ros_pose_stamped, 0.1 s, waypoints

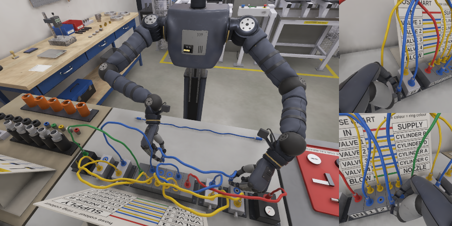R 623 -43 99, 28 56 -78, 87 -50 -4, 1, tips 14 35 124, 16 57 125, 6 45 62, -10 43 56, -22 42 51. L 650 229 91, -10 -62 -78, -99 9 6, 2, tips 14 -34 124, 16 -57 126, 6 -45 63, -11 -43 56, -22 -42 51. Base. Camera 940 94 674, -69 -20 -70, -24 97 -4
right_pose: {position: {x: 0.6228, y: -0.0435, z: 0.0986}, orientation: {x: -0.820, y: -0.468, z: -0.275, w: 0.182}}
right_gripper: {position: 0.0012}
right_thumb: {thumb_x: 0.0137, thumb_y: 0.0349, thumb_z: 0.1238}
right_index: {index_x: 0.0161, index_y: 0.0572, index_z: 0.1252}
right_middle: {middle_x: 0.0061, middle_y: 0.0450, middle_z: 0.0623}
right_ring: {ring_x: -0.0100, ring_y: 0.0429, ring_z: 0.0556}
right_little: {little_x: -0.0219, little_y: 0.0417, little_z: 0.0510}
left_pose: {position: {x: 0.6497, y: 0.2291, z: 0.0909}, orientation: {x: 0.642, y: -0.690, z: 0.204, w: 0.266}}
left_gripper: {position: 0.0018}
left_thumb: {thumb_x: 0.0138, thumb_y: -0.0344, thumb_z: 0.1241}
left_index: {index_x: 0.0159, index_y: -0.0572, index_z: 0.1258}
left_middle: {middle_x: 0.0065, middle_y: -0.0452, middle_z: 0.0626}
left_ring: {ring_x: -0.0106, ring_y: -0.0429, ring_z: 0.0558}
left_little: {little_x: -0.0221, little_y: -0.0418, little_z: 0.0507}
base: {forward: 0.0000, left: 0.0000, turn_left: 0.000}

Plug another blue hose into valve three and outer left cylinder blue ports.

right_pose: {position: {x: 0.6251, y: -0.0436, z: 0.0985}, orientation: {x: -0.839, y: -0.435, z: -0.283, w: 0.164}}
right_gripper: {position: 0.0000}
right_thumb: {thumb_x: 0.0157, thumb_y: 0.0538, thumb_z: 0.1169}
right_index: {index_x: 0.0191, index_y: 0.0375, index_z: 0.1164}
right_middle: {middle_x: 0.0061, middle_y: 0.0451, middle_z: 0.0633}
right_ring: {ring_x: -0.0101, ring_y: 0.0431, ring_z: 0.0552}
right_little: {little_x: -0.0213, little_y: 0.0410, little_z: 0.0514}
left_pose: {position: {x: 0.6515, y: 0.2310, z: 0.0911}, orientation: {x: 0.642, y: -0.690, z: 0.205, w: 0.266}}
left_gripper: {position: 0.0000}
left_thumb: {thumb_x: 0.0151, thumb_y: -0.0455, thumb_z: 0.1210}
left_index: {index_x: 0.0179, index_y: -0.0456, index_z: 0.1214}
left_ring: {ring_x: -0.0108, ring_y: -0.0431, ring_z: 0.0555}
left_little: {little_x: -0.0217, little_y: -0.0418, little_z: 0.0506}
base: {forward: -0.0003, left: 0.0000, turn_left: 0.000}
